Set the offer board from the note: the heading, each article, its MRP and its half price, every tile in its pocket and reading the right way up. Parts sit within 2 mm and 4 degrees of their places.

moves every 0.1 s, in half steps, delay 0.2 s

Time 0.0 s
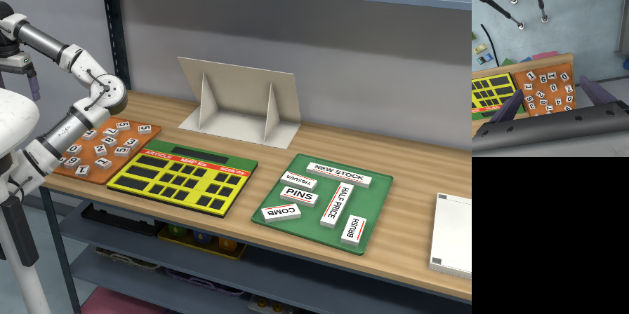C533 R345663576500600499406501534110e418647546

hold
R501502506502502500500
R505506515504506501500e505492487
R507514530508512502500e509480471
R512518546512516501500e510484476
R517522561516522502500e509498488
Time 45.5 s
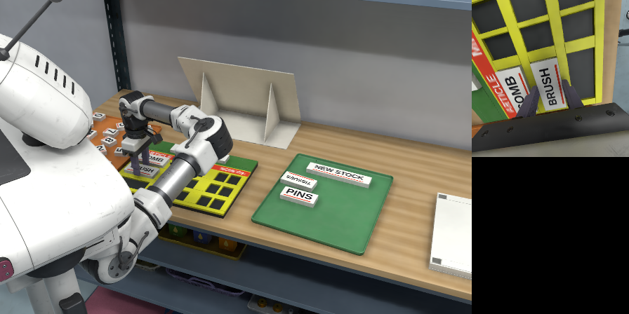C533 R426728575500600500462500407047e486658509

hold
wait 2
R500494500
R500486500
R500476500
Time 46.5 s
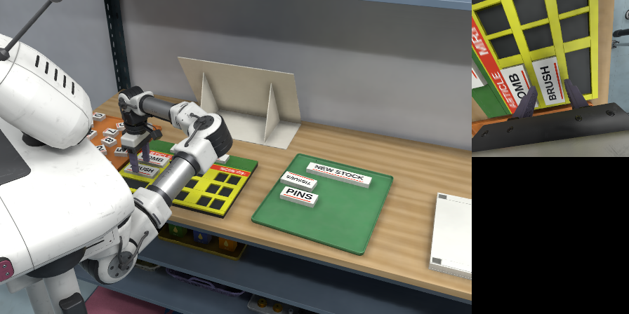C533 R427723575500600500462500407054e486656508

R567484493
R588490492500504500500
R603496489
R608498488500504500500e548508452
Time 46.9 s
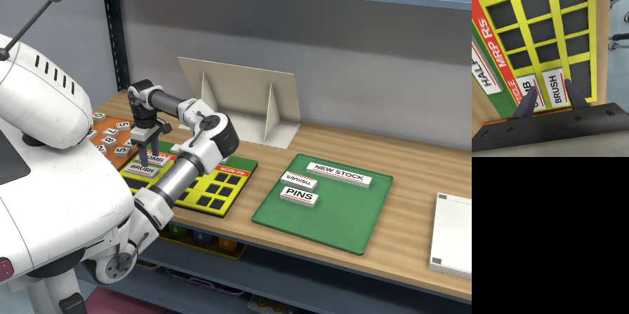C533 R436718574500600500461500408054e491653502

R608500488500504498500e544510453
R607502490500504498500
R607500490
R608500488500504500500
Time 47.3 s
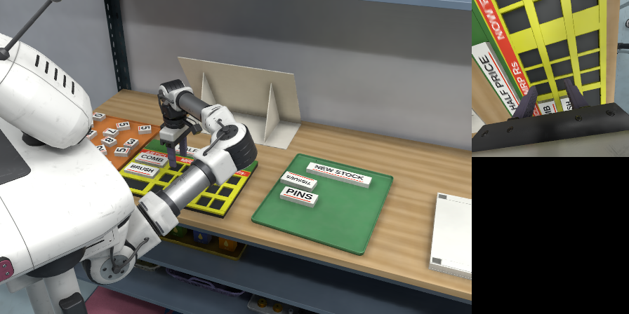C533 R459717572500600500459500409054e501654492

R608500488
R609500488498504500500
R609500490498504500500
R607500490500504498500
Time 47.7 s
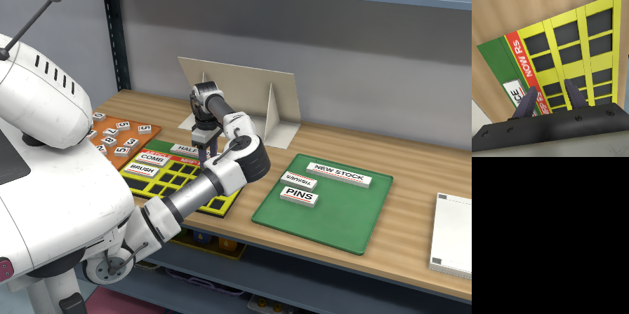C533 R483718569500600501457500410054e508656482

R608500488500504498500
R608500488500504500500
R607502490500504500500
R608504488500504498500
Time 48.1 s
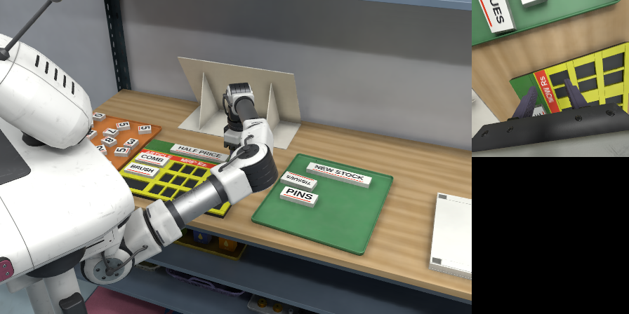C533 R507717567500600500454500411054e512658477

R606506488500504498500
R599512490
R590518492500504498500
R571520494
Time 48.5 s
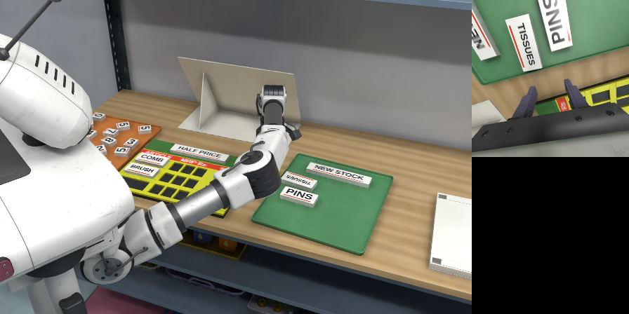C533 R530718564500600500451500413054e513662476

R553520494
R533514498
R518508500500502500500
R508504500
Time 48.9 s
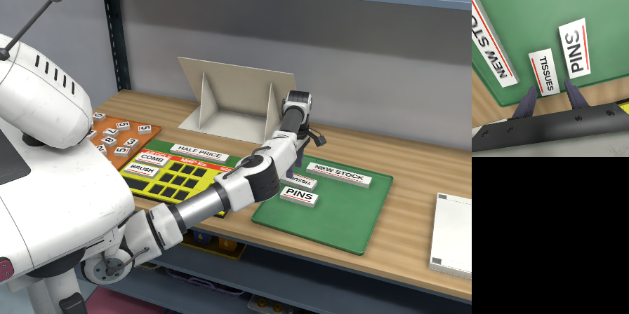C533 R546722562500600500450500414054e513666479

hold
hold
hold
hold
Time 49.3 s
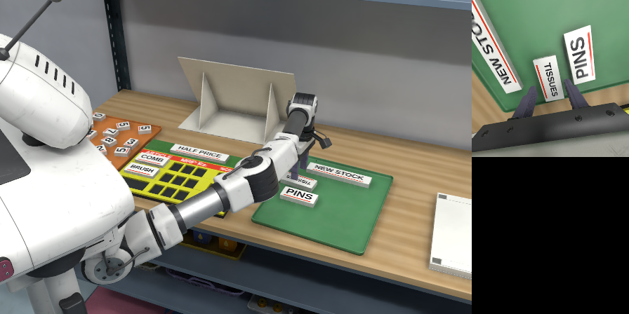C533 R549723562500600500449500414054e513667480

R502510500
R502520499500498500500
R502526499
R502524500
R500520500
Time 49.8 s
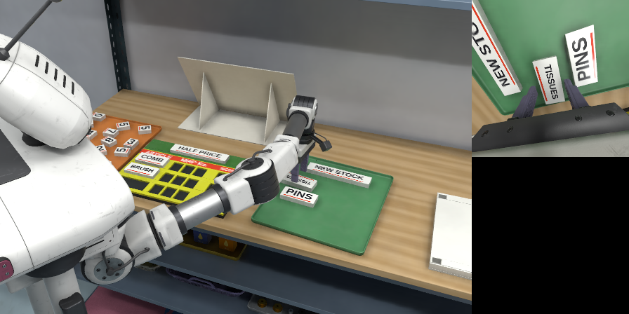C533 R549726562500600500450500414054e513668480

R500514500
R500508500
hold
hold
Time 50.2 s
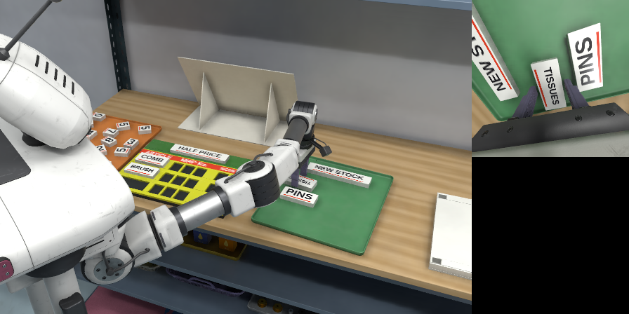C533 R549730562500600500450500414054e514670479

R500498500500500500481
hold
R500500500
hold
hold
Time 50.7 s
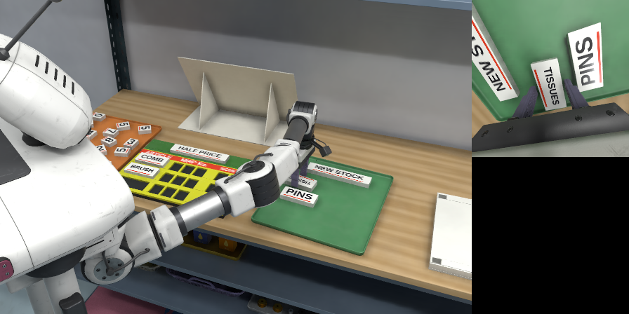C533 R549730562500600500450500414054e514670479

hold
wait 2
R500492500
R500484500
R500472500
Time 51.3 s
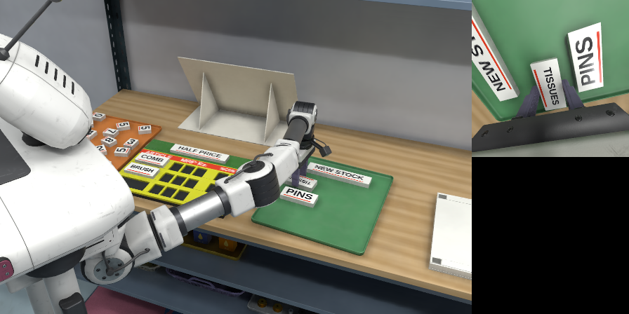C533 R549730562500600500450500414045e514670479

R498466500
R494464501500496500500
R488468499500490500500
R478476499500484500500
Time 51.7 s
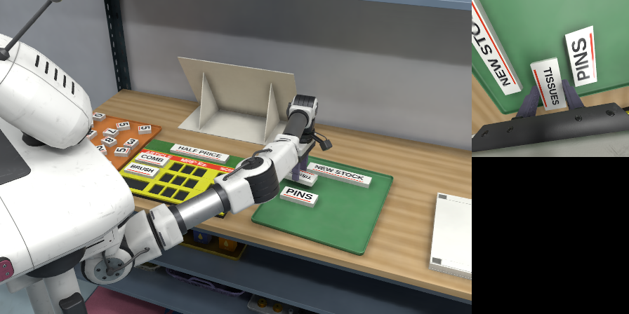C533 R549724562500600500450500413045e513668480

R467482499500478500500
R459488501500470500500
R453494499500464500500
R451498499500464500500
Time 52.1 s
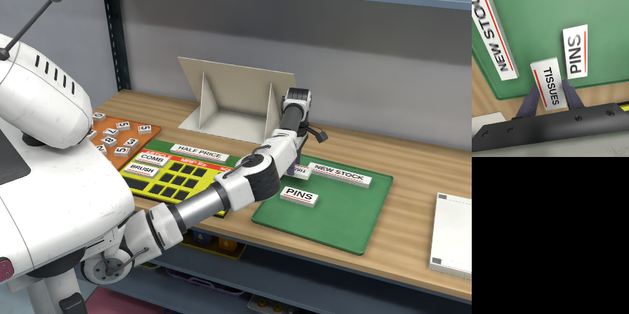C533 R543719562500600500463500407045e513665477

R451498499500464500500
R449498500500462500500
R449500498500464500500
R451500499500464500500
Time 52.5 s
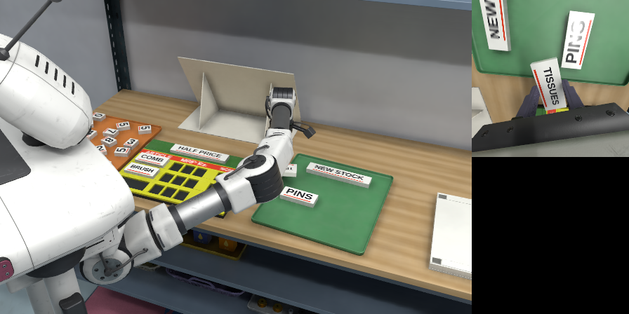C533 R533718562500600500490500400045e514663474

R451500499500464500500
R451500501500464502500
R451500501500462502500
R449500498500462500500
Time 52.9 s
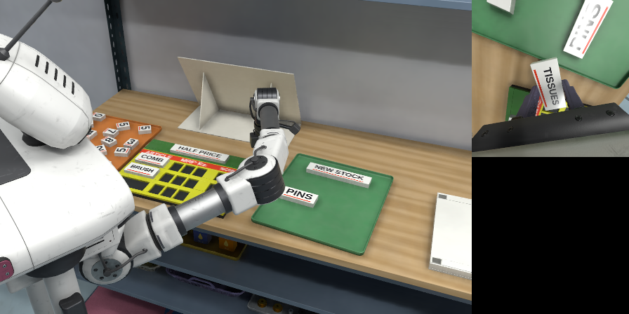C533 R522719562500600500518500402045e515662472

R449498498500464500500
R451498499500464500500
R451500499500464500500
R451500499500464500500
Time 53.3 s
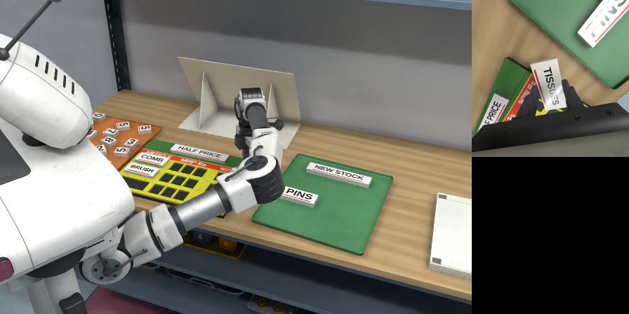C533 R510718562500600500545500411045e515662471

R449500500500464500500
R449500500498464500500
R449500498498464500500
R451500499500464500500
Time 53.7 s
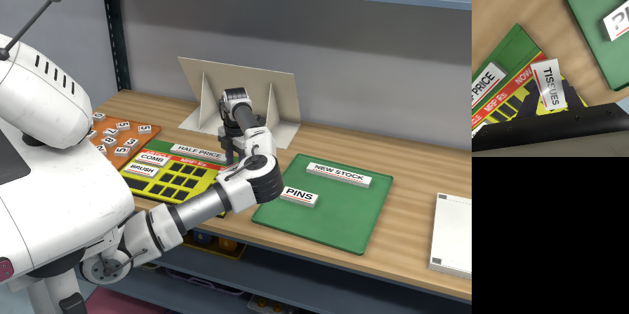C533 R499718562500600500568500426045e515661472

R451500499500462500500
R449500498500462500500
R449500500500464500500e497510514
R451500501500464502500
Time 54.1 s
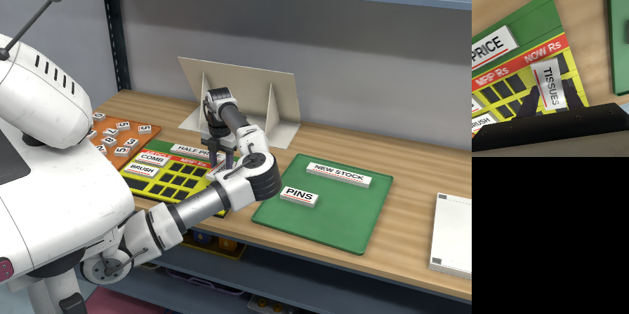C533 R489719561500600500586500448045e514662474

R451500499500464502500
R449500498500464500500
R449500498500464500500
R451500501500464500500
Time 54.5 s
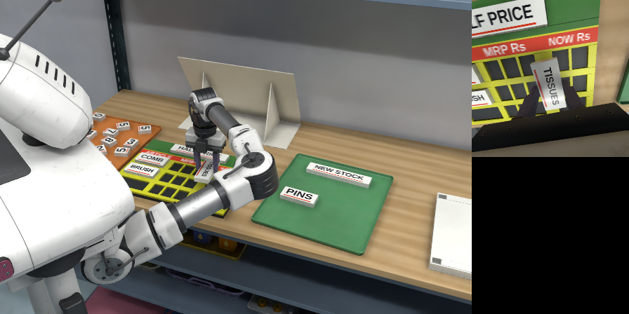C533 R478719561500600500596500474045e513663478

R451500501500464500500
R449498498500464500500
R449498498500464500500
R449500498500462500500
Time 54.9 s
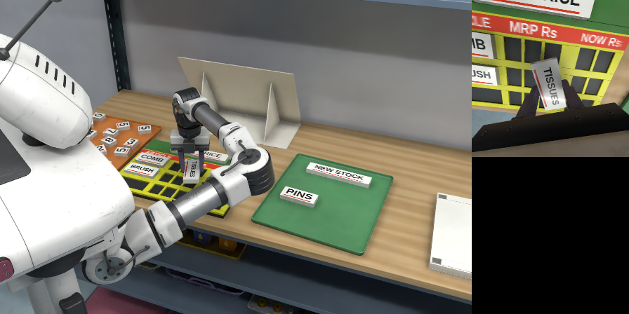C533 R467719561500600500600500501045e511664482

R451500499500462500500
R451500499500464500500
R451500499500464500500
R449500500500464500500
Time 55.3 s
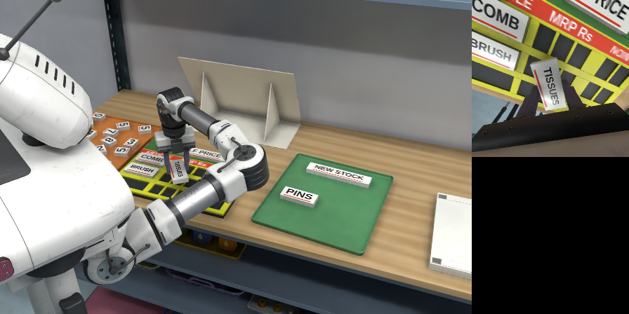C533 R455718561500600500596500530045e508664487

R451500501500464500500
R451500499500464500500
R449500498500464500500
R449500498500464500500
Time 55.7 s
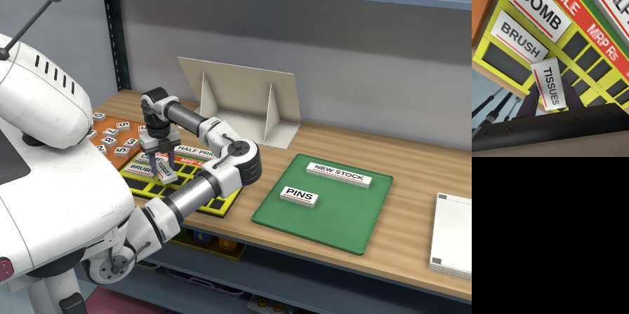C533 R445719561500600500584500555045e504665492

R449500498500464502500
R451500501500462502500
R451500501502464500500
R453502499502466500500
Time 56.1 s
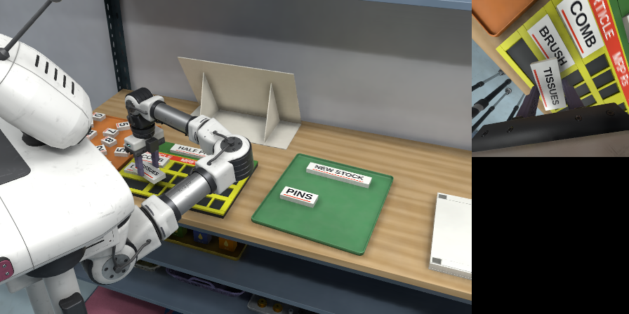C533 R434719560500600500565500576045e500665498

R457504498500470500500
R467510499500476500500
R476512498500482500500
R484510500500488500500
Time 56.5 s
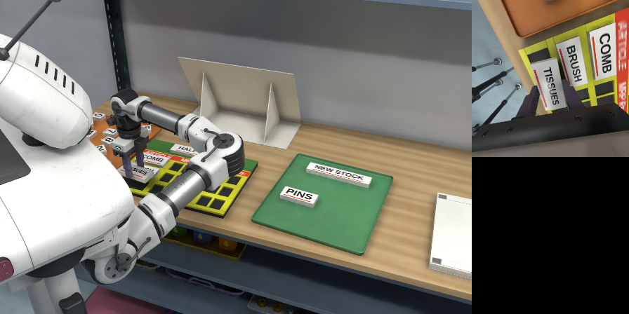C533 R424719560500600500545500589045e495666504

R491508502500494500500
R498508501
R500508500
R500506498
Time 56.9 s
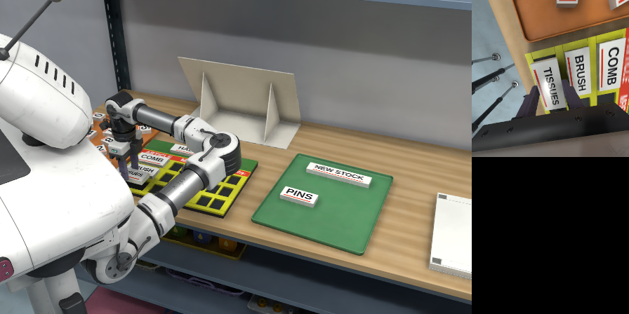C533 R421722561500600500538500593045e493668506

hold
hold
R500500500
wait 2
R498508501500498500500
R497516503
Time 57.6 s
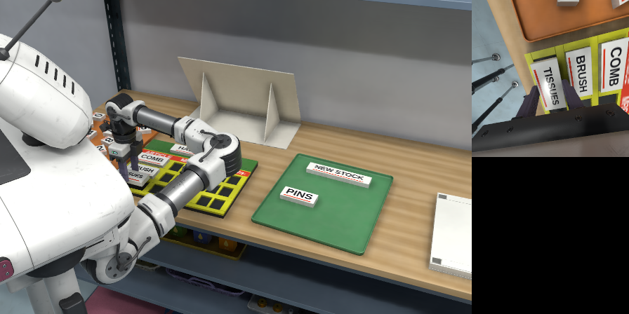C533 R421723560500600500538500593045e493668506

R498516501500498500500
R500512500
R500510500
R500510502
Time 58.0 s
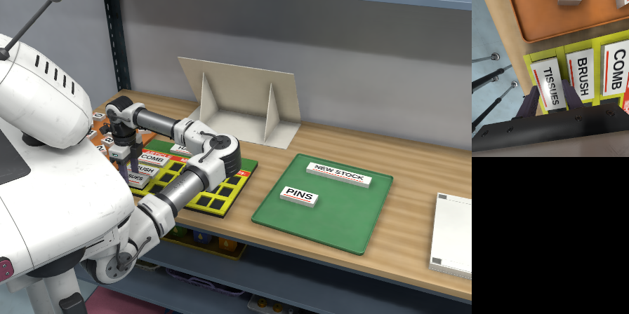C533 R420725561500600500537500593045e493670507

R500510500
R500508500
hold
hold
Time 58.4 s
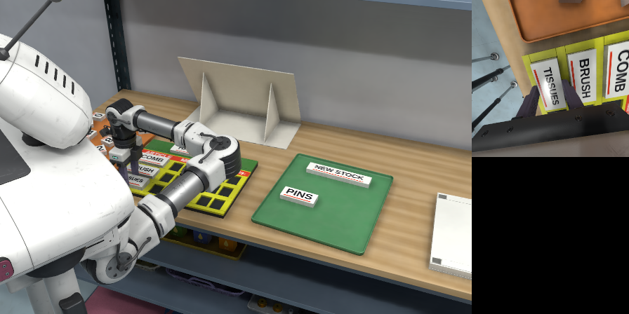C533 R420727561500600500537500593045e493671507

R500502500500500500514
R500502500500500500509
hold
hold
hold
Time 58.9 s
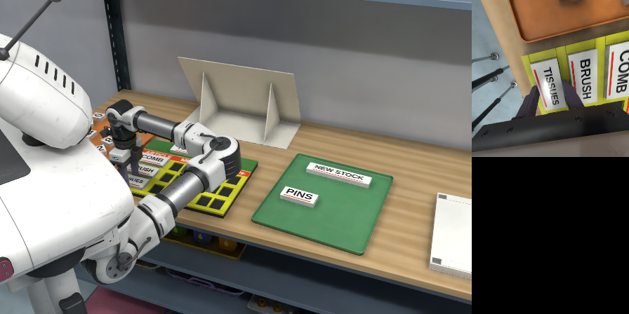C533 R420728561500600500537500593046e493671507

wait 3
R500492500
R500484500
R500476500
R498470501500500500488
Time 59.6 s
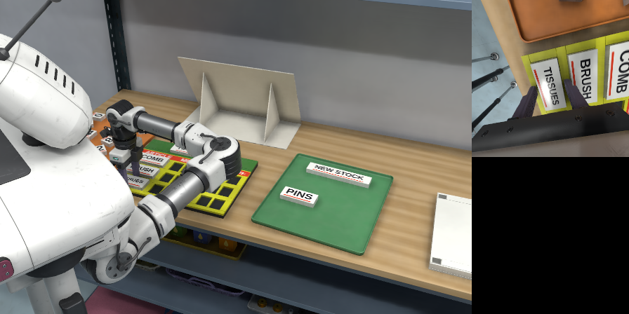C533 R420728561500600500537500593054e493671507

R488468506
R477472511
R458478521500502500500e462498530
R440484529e448498539
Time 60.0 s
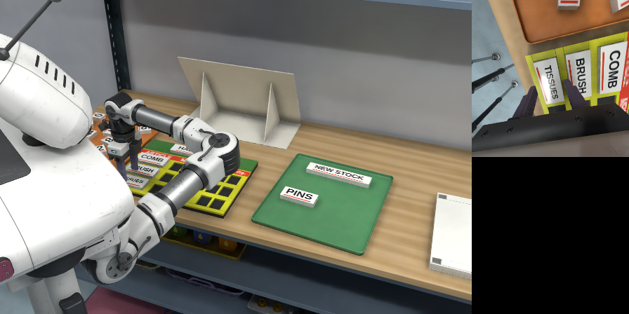C533 R419721561500600500537500593046e491668507

R423492538500502500500
R411496545
R405498546500504500500
R405500546
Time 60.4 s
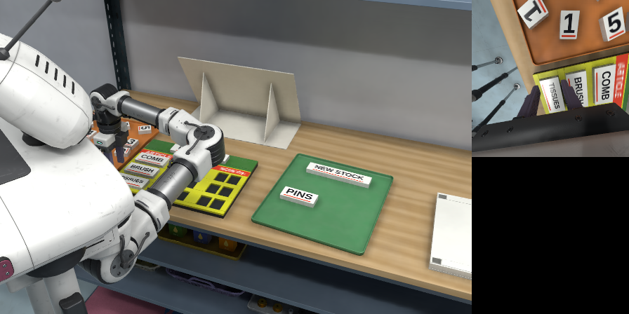C533 R407718567500600500538500593042e480666515

R407500546502502500500
R407504546502502500500
R405510548502504500500
R405514548
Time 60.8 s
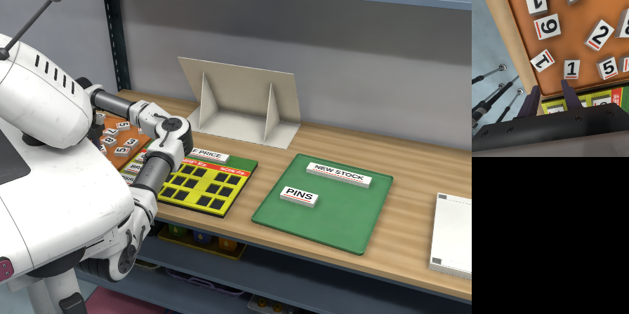C533 R387718577500600499540501592042e459667525

R412516543502502500500
R423516540502502500500
R439518533502502500500
R453516524502502500500
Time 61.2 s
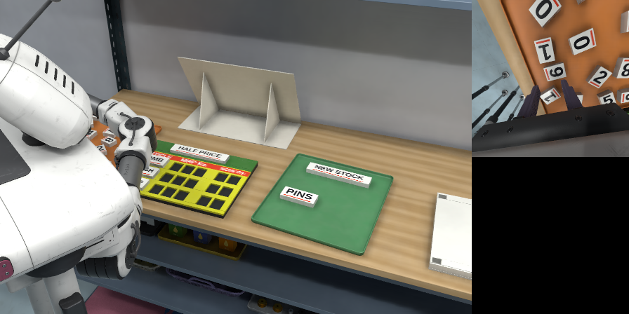C533 R366720587500600499542501591042e434669529

R470510516
R483506510
R493504504
hold
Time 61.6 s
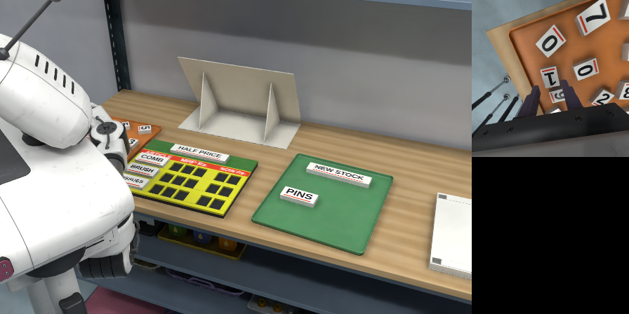C533 R356723593500600500543500590042e418672528

hold
hold
hold
R499510504
R499520506
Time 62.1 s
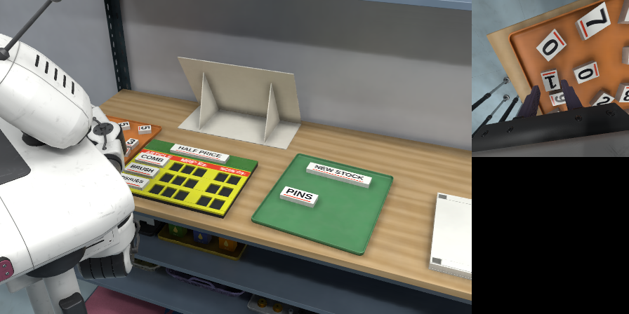C533 R355724593500600500543500590042e417672528

R500526502
R500524500
R500518500
R500514500
